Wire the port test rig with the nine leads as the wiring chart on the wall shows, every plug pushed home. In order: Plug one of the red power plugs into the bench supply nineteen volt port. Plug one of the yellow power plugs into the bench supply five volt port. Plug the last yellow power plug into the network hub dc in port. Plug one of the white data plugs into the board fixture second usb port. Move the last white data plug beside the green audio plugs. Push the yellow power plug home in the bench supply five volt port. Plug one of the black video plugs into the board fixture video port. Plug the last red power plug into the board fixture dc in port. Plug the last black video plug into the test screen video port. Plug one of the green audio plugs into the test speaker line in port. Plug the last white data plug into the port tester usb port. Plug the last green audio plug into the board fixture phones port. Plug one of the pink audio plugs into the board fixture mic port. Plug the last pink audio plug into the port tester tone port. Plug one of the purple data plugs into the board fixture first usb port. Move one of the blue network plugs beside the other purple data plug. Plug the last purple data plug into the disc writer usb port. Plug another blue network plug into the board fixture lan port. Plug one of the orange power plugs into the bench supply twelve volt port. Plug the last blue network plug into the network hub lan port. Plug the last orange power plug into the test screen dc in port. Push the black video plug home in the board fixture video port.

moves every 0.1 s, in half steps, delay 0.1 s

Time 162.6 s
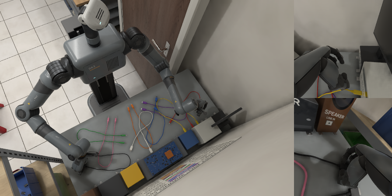C568 R423833258505600498455500411007t517528608i525561610m506544575r487540567e358760325 L615806347531590469447489416016t518476608i526431609m506456575r487460567e545779418

Rt504524487i499479484
Rt504526486i498477483m500500497r500500497
Rt504527485i498475482m500500497r500500497
Rt504527485m500500497r500500497
Ri498474481m500500497r500500497
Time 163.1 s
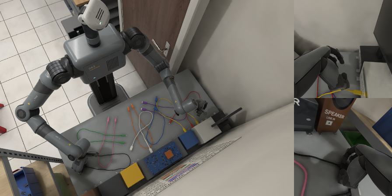C568 R423833258505600498455500411006t517530607i525561609m506544571r487540563e358760325 L615806347531590469447489416016t518476608i526431609m506456575r487460567e545779418

Rm500500497r500500497
hold
R500496500t506527484m500500497r500501497
R500480500
R500460500m500500497
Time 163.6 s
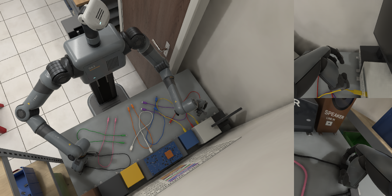C568 R424832258505600498455500411005t516530607i525560610m506544566r487541558e358760325 L615806347531590469447489416016t518476608i526431609m506456575r487460567e545779418

R502444501i498474479m500501498r500501499
R507434505498496499500
R520428514497488497500e484470498
R535426526495480496500e485472501
R549430538493470495500e485472501
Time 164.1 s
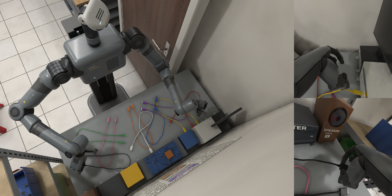C568 R427815260506600496461499408006t516530608i525560610m506545564r487542557e354753324 L615806347531590469447489416016t518476608i526431609m506456575r487460567e545779417

R563434548492462493500e487472499
R570438553491460490500e489476500
R570438553491458490500
R570440553491458490500
R570438553492458488500
